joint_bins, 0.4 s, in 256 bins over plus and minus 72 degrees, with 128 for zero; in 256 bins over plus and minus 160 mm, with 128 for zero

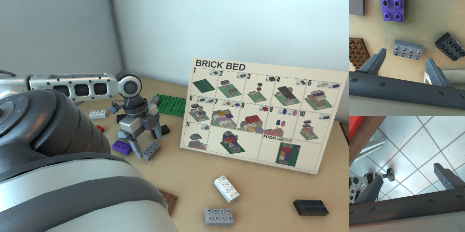R joints 91 1 81 87 90 99 92, 378 -530 184, 0 0 -100, 0 -100 0, 110. L joints 106 117 -121 126 87 -74 119, 234 408 45, 8 -23 -97, 94 34 -1, 85. Torso joints 348. Base. Head 54 40. Camera 89 69 470, 44 62 -65, 81 -58 0

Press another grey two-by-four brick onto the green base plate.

128 128 128 128 128 128 128 255 128 126 120 125 125 135 127 198 128 128 128 128 128 128
